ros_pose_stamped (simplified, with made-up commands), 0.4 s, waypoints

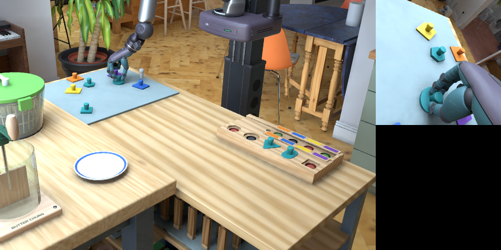R 497 -220 34, 0 0 -100, 77 -64 0, 12, tips 15 29 124, 24 54 126, 6 57 125, -10 40 66, -21 39 59. Base. Camera 1579 1261 751, -64 -62 -46, -71 70 4
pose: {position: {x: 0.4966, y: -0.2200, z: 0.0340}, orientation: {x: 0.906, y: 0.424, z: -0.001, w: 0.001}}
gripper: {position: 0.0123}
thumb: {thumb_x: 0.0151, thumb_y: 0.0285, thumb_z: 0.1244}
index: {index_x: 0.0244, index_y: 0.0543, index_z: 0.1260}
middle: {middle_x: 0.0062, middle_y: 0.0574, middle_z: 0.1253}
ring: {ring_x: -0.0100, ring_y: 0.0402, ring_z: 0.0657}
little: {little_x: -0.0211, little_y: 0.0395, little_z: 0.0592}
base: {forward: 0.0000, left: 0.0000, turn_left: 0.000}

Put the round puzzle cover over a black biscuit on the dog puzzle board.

pose: {position: {x: 0.5001, y: -0.2164, z: 0.0590}, orientation: {x: 0.906, y: 0.424, z: -0.003, w: 0.001}}
gripper: {position: 0.0000}
thumb: {thumb_x: 0.0161, thumb_y: 0.0389, thumb_z: 0.1219}
index: {index_x: 0.0227, index_y: 0.0527, index_z: 0.1241}
middle: {middle_x: 0.0063, middle_y: 0.0531, middle_z: 0.1233}
ring: {ring_x: -0.0100, ring_y: 0.0402, ring_z: 0.0619}
little: {little_x: -0.0211, little_y: 0.0395, little_z: 0.0560}
base: {forward: 0.0001, left: 0.0009, turn_left: 0.000}
